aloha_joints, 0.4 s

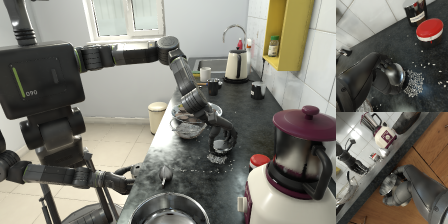R joints 11 1 -57 75 -137 -8 -126, 364 220 854, 3 100 -9, 100 -3 0, 68, tips 15 5 124, 20 88 125, 4 89 125, -12 89 121, -28 89 109. L joints 96 58 -122 83 -123 70 -70, 514 501 934, 3 -1 -100, -32 -95 0, 72, tips 14 -2 124, 22 -89 125, 4 -89 125, -13 -82 121, -28 -84 109. Torso joints 369. Camera 980 -40 1410, -76 50 -42, 57 82 -6
[1.680, 1.010, -2.126, 1.443, -2.145, 1.228, -1.220, 0.75, 0.014, -0.002, 0.124, 0.022, -0.089, 0.125, 0.004, -0.089, 0.125, -0.013, -0.082, 0.121, -0.028, -0.084, 0.109, 0.186, 0.019, -1.001, 1.306, -2.386, -0.133, -2.204, 0.71, 0.015, 0.005, 0.124, 0.020, 0.088, 0.125, 0.004, 0.089, 0.125, -0.012, 0.089, 0.121, -0.028, 0.089, 0.109, 0.369]

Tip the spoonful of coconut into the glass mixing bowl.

[1.693, 1.165, -2.134, 1.433, -2.180, 1.085, -1.424, 0.59, 0.016, -0.034, 0.122, 0.021, -0.071, 0.124, 0.004, -0.080, 0.125, -0.013, -0.079, 0.121, -0.028, -0.084, 0.109, 0.186, 0.020, -1.001, 1.308, -2.386, -0.133, -2.204, 0.55, 0.016, 0.028, 0.123, 0.020, 0.076, 0.125, 0.004, 0.083, 0.124, -0.012, 0.085, 0.121, -0.028, 0.090, 0.109, 0.369]
